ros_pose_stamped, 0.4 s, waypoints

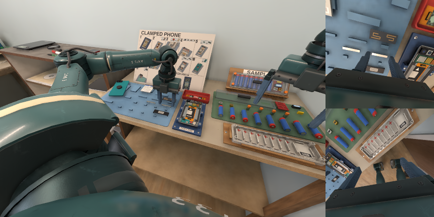R 479 38 175, 0 0 -100, 0 -100 0, 110. L 412 399 29, 0 0 -100, 47 -88 0, 52. Base. Head 48 40. Camera 86 63 384, 51 57 -64, 74 -67 0
right_pose: {position: {x: 0.4790, y: 0.0382, z: 0.1753}, orientation: {x: -1.000, y: 0.000, z: 0.000, w: 0.000}}
right_gripper: {position: 0.1100}
left_pose: {position: {x: 0.4117, y: 0.3993, z: 0.0291}, orientation: {x: -0.970, y: -0.244, z: -0.002, w: 0.000}}
left_gripper: {position: 0.0524}
base: {forward: 0.0000, left: 0.0000, turn_left: 0.000}
head: {pan: 0.839, tilt: 0.699}

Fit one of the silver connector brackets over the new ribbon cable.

right_pose: {position: {x: 0.4791, y: 0.0383, z: 0.1752}, orientation: {x: -1.000, y: 0.000, z: 0.000, w: 0.000}}
left_pose: {position: {x: 0.4116, y: 0.3993, z: 0.0179}, orientation: {x: -0.970, y: -0.244, z: -0.002, w: 0.000}}
base: {forward: -0.0001, left: 0.0000, turn_left: 0.000}
